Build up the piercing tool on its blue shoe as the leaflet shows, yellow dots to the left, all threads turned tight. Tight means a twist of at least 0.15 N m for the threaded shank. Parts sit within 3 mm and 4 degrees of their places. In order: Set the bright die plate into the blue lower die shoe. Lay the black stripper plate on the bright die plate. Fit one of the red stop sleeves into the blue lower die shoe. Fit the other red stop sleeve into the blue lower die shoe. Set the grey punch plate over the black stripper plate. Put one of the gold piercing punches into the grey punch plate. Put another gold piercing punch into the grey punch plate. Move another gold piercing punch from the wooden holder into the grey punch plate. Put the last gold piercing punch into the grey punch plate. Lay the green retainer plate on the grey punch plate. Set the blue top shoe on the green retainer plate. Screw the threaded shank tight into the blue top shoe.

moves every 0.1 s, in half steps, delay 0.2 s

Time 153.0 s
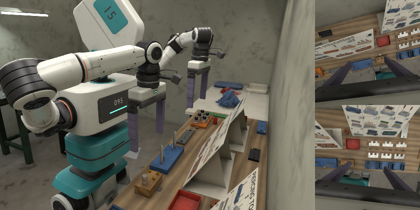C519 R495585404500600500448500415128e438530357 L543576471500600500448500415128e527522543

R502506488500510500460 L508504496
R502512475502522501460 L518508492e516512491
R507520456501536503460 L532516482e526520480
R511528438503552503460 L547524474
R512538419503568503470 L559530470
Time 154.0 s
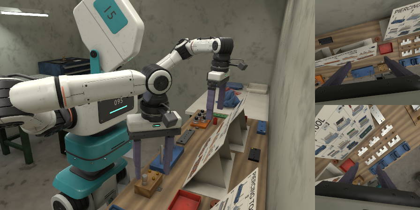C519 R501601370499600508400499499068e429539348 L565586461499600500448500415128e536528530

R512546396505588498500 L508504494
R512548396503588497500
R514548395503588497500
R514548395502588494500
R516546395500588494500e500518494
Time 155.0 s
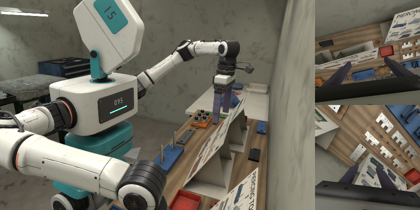C519 R509629314517598500505499600068e428555342 L567587460500600500448500415128e537529528

R513592452495544496500
R512588472497528497500
R508570488499514497500
R505546498
R503522499
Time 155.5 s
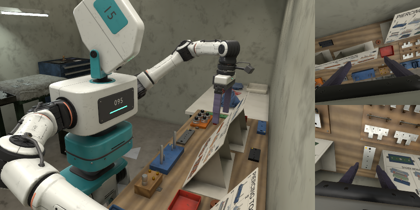C519 R512652302518598492543499590068e436566342 L567587460500600500448500415128e537529528

hold
hold
hold
R502508501
R504520501500502500500
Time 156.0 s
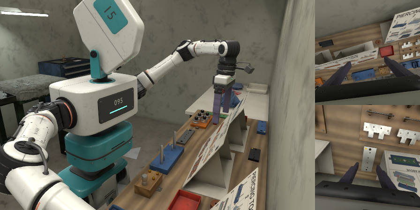C519 R512655302519598492543500591068e436567342 L567587460500600500448500415128e537529528

R504538501
R504552501
R502558501498500499500
R500556500
R500540500
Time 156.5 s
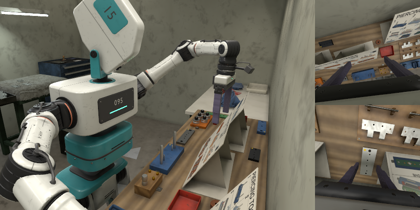C519 R513668302519598491543500590068e439573342 L567587460500600500448500415128e537529528

R502524501
R500512500
hold
hold
hold
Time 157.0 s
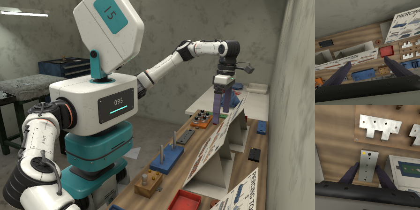C519 R513673302519598491543500590068e440577343 L567587460500600500448500415128e537529528

R500500500500500500460
R500500500500500500460
R500500500500500500460
hold
R500500500500500500460
R500500500500500500490
R500500500500500500490
R500500500500500500490
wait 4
R500490500
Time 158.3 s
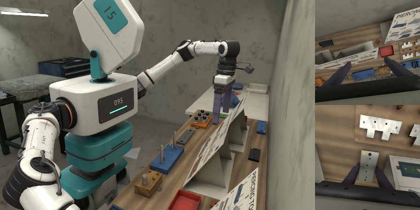C519 R513673302519598491543500590056e440577343 L567587460500600500448500415128e537529528

R500480500
R499456502
R500432506501502498500
R492408512
R482400521500504500500
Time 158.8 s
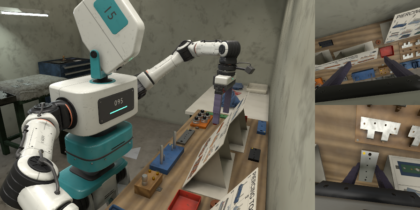C519 R513668303518598491543500590056e438572342 L567587459500600500448500415128e537529528

R473406535500506500500 L499500502
R464422547500506500500
R456440557501508498500e424482492
R450452567501510498500e422496493
R445456582500508500500e422492500
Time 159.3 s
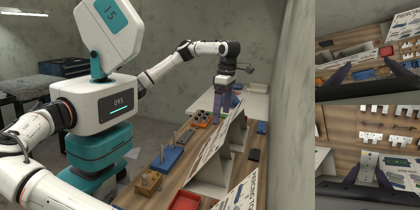C519 R505646311518598489548501588056e421561339 L567587460500600500448500415128e537529528

R445456599502506501500e428490504
R451460612502504501500e440490506
R462468618
R481478625502496501500
R498486629502490501500
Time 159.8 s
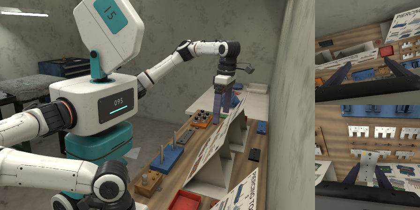C519 R490635336518598488554501584056e404559340 L567587460500600500448500415128e537529528

R509492631502488501500e548476502
R514494633502488501500e564468504
R510492631501490498500e573462511
R502492624501492498500e573464516
R496488607502494501500e568468518
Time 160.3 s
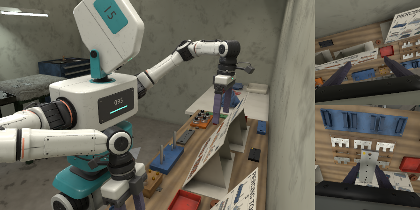C519 R490634375518598489546501589056e417551341 L567587460500600500448500415128e537529528

R493488585e557472518
R494490557e539480516
R495490537e522488510
R496492518e509494505
Re501498503
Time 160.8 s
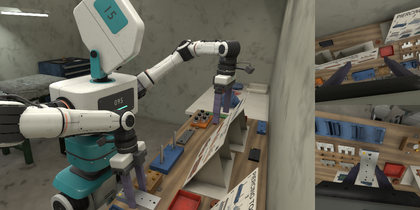C519 R489632395518598490544501590056e430545346 L567587460500600500448500415128e537529528

hold
hold
hold
B499500504
B498500510
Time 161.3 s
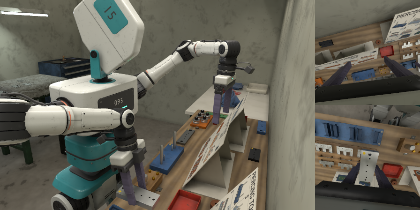C519 R488632396518598491544500590056e431545346 L567587460500600500448500415128e537529528

B497500518
B496500525
R501494503 L499500504 B495500532
L499500504 B494500538
B493500544
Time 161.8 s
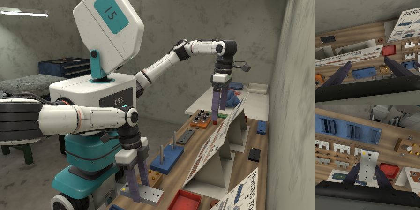C519 R493632401519598492537500593056e439545347 L566587471500600500455500411128e531529538

B492499550
B491499556
L499498502 B491499561
B490500566
L499500502 B489500570
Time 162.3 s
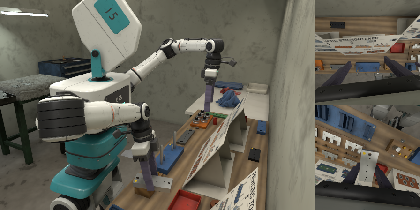C519 R502632416520598496517500599056e461545353 L559587500500600500473500404128e512529558

R499492502 B489499573
B488499576
R500494500501498498500 B488499578
B488499580
R497494501 B487499581
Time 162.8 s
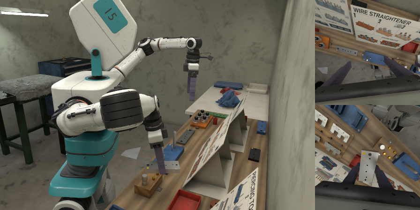C519 R510632441520598502487500599056e488545368 L541587538500600500502500400128e478529580

B487499582
L497498501 B487499581
B488499580
B488499578
B488499576
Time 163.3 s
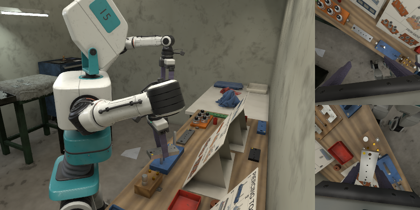C519 R509632472518598509454500589056e512545393 L505587574500600499536499407128e436529591

B488499574
B489499571
B490500566
B491500561
B491500557
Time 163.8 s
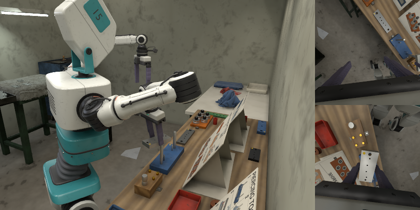C519 R500632495515598514432500573056e525545421 L469587592500600500560499420128e397529590

L501500498 B492499552
B493499545
R501494498 B494500539
B495500532
B496500525
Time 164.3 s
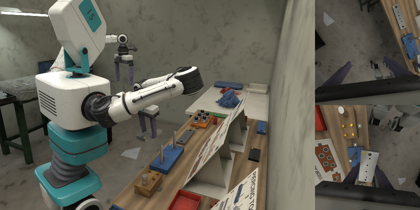C519 R493632508513598516420500561056e530545441 L446587598500600500573500431128e372529583

B497500519
R501494498500502500500 B498500512
R501494498 L503500499
hold
hold
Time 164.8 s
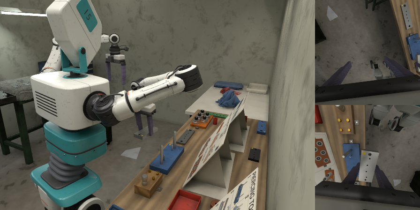C519 R489632512512598517417500556056e530545447 L437587599500600500577500436128e364529579

hold
hold
R503494499500492500500
R504494499500480500500
R511496500500464500500
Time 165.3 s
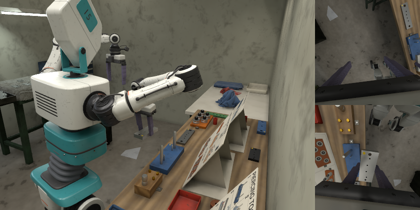C519 R490632512511598517415500552056e530546447 L437587599500600500577500436128e365529579

R515496501503450499500
R519496500503438499500
R523496502501428498500e505522455
R525496502500424500500e503520463
R523496502500424500500e503520469
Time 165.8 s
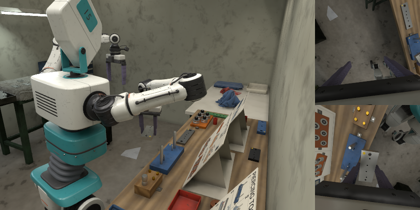C519 R494633512501598521400500505056e533552436 L437587599500600500577500436128e365529579

R523496500501424498500e502520482
R523498500501422498500e503518492
R525496502503422499500e501510498
R525496502503424499500e502510507
R523496500501424498500e503508514
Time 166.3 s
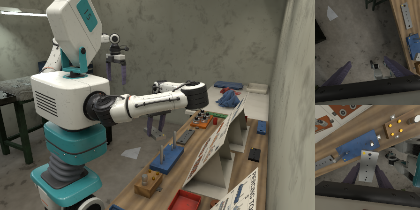C519 R501634513487598516423500436056e534557432 L437587599500600500577500436128e365529579

R523498500501422498500e503506522
R523498502502422501500e502504524
R523496502502424501500e502504530
R525496502501424498500e502502537
R525498501501422498500e500502540
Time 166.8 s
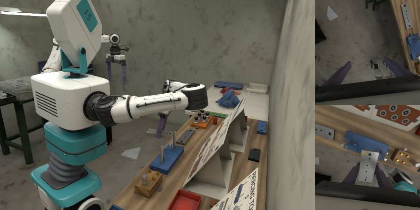C519 R508634513479598503488500401056e535560438 L437587599500600500577500436128e365529579

R523496502500422500500e500502536
R523496502500424500500e499502533
R523496502503424499500e498504535
R523496500501424498500e497500531
R521496501500432500500e497498527
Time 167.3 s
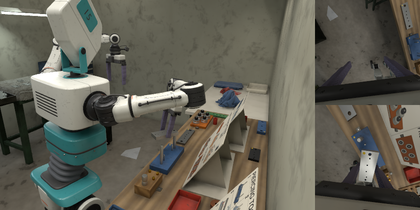C519 R515635514485598487565500424056e535561448 L437587599500600500577500436128e365529579

R517498500500444500500e498500518
R513496500500462500500e499500510
R506494500500478500500e499498510
R502494501500488500500
hold
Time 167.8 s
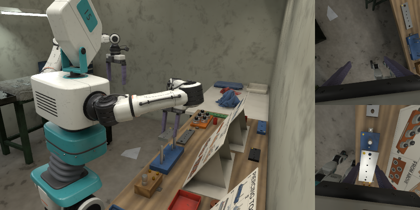C519 R519636514491598482589500454056e534561452 L437587599500600500577500436128e365529579

hold
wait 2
R498504499
R498516499500498500500
R498536499
R500552500
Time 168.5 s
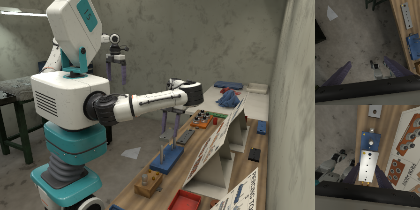C519 R519638514491598482590500456056e534562452 L437587599500600500577500436128e365529580

R500560500
R500558500e500522511
R498546499e500514506
R500534500e500514506
R500532500e500516506
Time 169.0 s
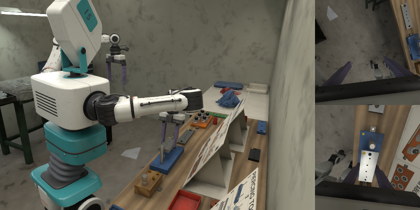C519 R519654514491598482590500457056e535569454 L437587599500600500577500436128e365529579

R498534499e500516506
R498530499e499516508
R498518499e499510508
R500506500e499502502
Re499496502
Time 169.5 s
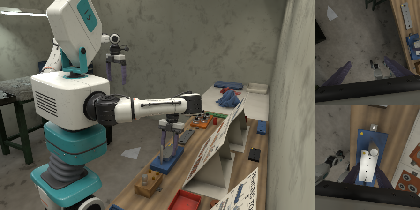C519 R519664514491598482590500457056e534574456 L437587599500600500577500436128e365529579

hold
hold
R498502499501500498512
hold
hold
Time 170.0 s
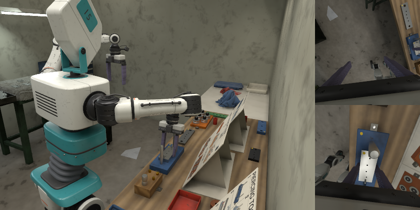C519 R519665514491598481590500457056e534573457 L437587599500600500577500436128e365529579

hold
hold
hold
hold
R503482499
R503460499
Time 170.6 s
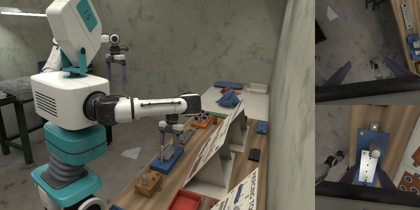C519 R518665514492598482590500457068e534573456 L437587599500600500577500436128e365529579

R502432494502502501500
R504414482503506499500
R510410461505510498500
R516416438508514496500
R525428413511520493500e493478376
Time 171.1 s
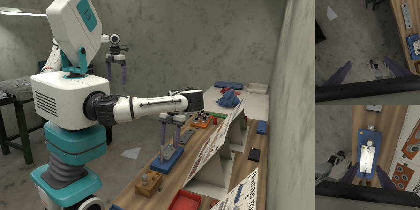C519 R520644508492599486588500452068e535566446 L437587599500600500577500436128e365529579

R528444398512524491500e481494357
R526464397512524491500e470514364
R525480407509522493500
R520488431506516494500
R512494455501510496500
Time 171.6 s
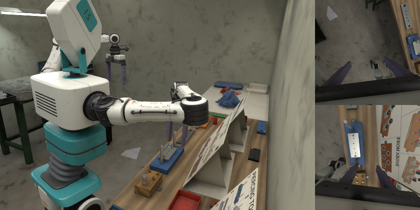C519 R527632484498600499577501436068e530566410 L437587599500600500577500436128e365529580

R506498479499506497500
hold
hold
hold
hold
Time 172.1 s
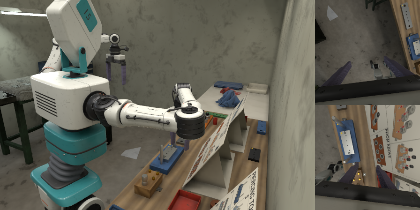C519 R529632478500600500573500432068e527569403 L437587599500600500577500436128e365529580

B506500502
B516500507
B526500512
B536501516
B545501520
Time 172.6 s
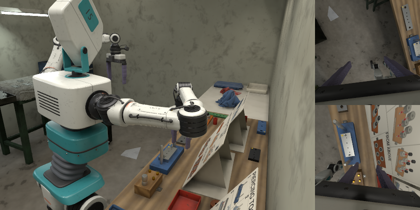C519 R534632488500600500575500434068e532569410 L439587606500600500578500438128e367529583

R501500503 B553501523
B558501526
B562501528
B565502529
B565502529
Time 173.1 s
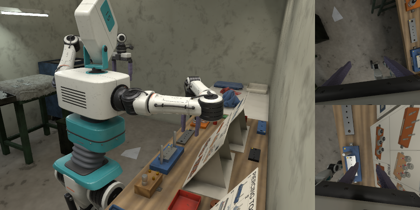C519 R549632521500600500580500441068e555569447 L444587630500600500584500445128e374529603

B563502528
L498500499 B560502527
B555501525
B548501522
B540501518
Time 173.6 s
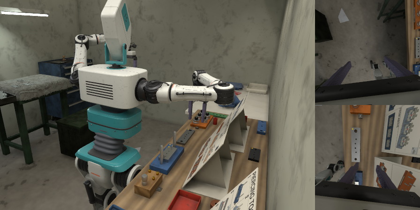C519 R563632564500600499586500449068e577569491 L447587662500600500589500454128e380529627

B531500514
L501498498 B521500510
B511500505
hold
hold
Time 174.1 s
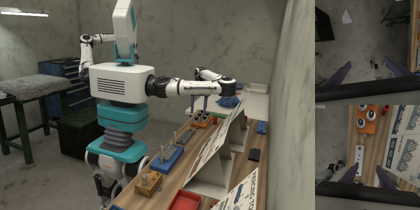C519 R568632584500600499589500454068e586569511 L447587676500600500591500459128e383529638

hold
L500500500
hold
hold
R500498500
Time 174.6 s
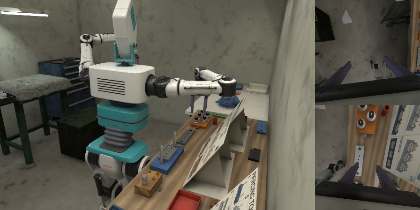C519 R568632583500600500589500454068e586569511 L447587675500600500591500459128e382529638

R502488501
R504474499500504500500
R517454495500514500500
R531436492500528500500
R555428488500548500500
R578428485500566500500
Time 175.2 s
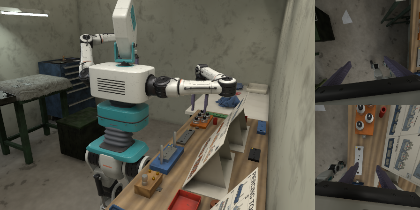C519 R572622583500600500583500444068e585568510 L447587675500600500591500459128e382529638

R590436481500578500500
R598446480498584499500
R600458481498586499500
R598468480499586497500
R595476477499588497500e500484511
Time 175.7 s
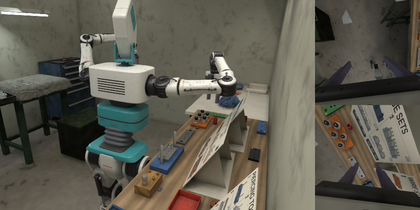C519 R597605578499600500523500403068e585566510 L447587675500600500591500459128e382529638

R592480474499588497500
R589484470499586497500
R585490465499586497500
R579496456499588496500
R571500449499588496500
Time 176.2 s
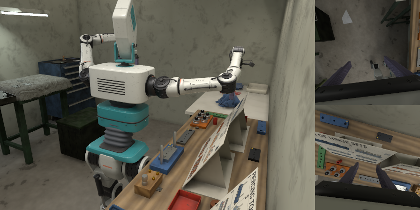C519 R619600572498600500450499413068e585563513 L447587675500600500591500459128e383529638

R564506440499586497500
R557510431499584497500
R546512425499580497500
R535516421499574497500
R525532424499564497500
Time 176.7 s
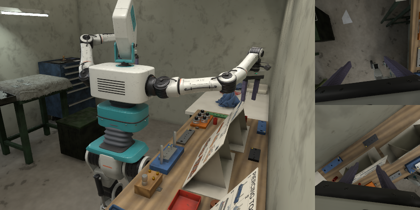C519 R637601556499600501402499479068e585565511 L447587675500600500591500459128e383529638

R516548431498554499500
R511572440498544499500
R508594448499534497500
R504602459501526498500
R499602472502518501500
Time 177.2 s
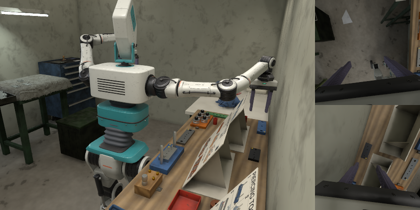C519 R643615537500600500405500533068e582574498 L447587675500600500591500459128e383529638

R500600481500510500500
R500596487500506500500e489520483 Le499500502
R499588491502504501500
R499578496503502499500
R499560497
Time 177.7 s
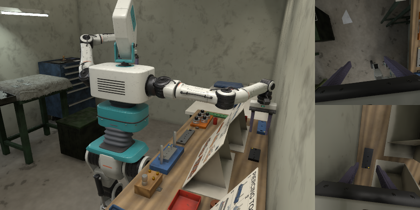C519 R643645530500600500411500545068e579579492 L447587675500600500591500459128e382529638

R500536500
R500516500500500500500
hold
hold
R502508501
